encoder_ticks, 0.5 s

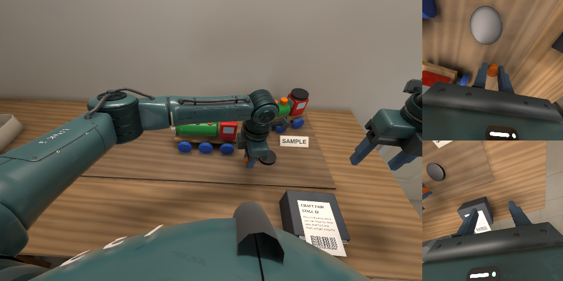R joints 67 63 -58 116 85 -104 49, 403 -289 190, 1 0 -100, 1 -100 0, 67. L joints 72 5 -88 75 72 -85 -4, 465 -39 44, 1 -1 -100, -97 -26 -1, 23. Torso joints 403. Base. Head 10 49. Camera 106 14 528, 65 12 -75, 18 -98 0
2810,2765,1384,3370,3014,864,2608,67,2863,2108,1048,2907,2865,1079,1999,23,403,0,0,2048,2164,2602

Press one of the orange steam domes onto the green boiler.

2811,2764,1384,3370,3014,863,2609,67,2965,2145,1114,2964,2951,976,2003,0,402,0,0,2048,2162,2602
